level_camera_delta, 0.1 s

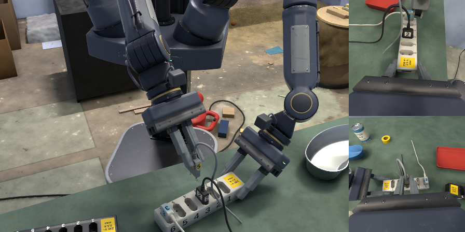R 37 498 510, 39 68 -61, -84 0 -54, 13. L 129 611 547, -63 67 -40, -54 0 84, 50. Camera 633, 0 61 79, 100 0 0

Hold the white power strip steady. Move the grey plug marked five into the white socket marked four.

R493527482500500500487 L500510501501500499490
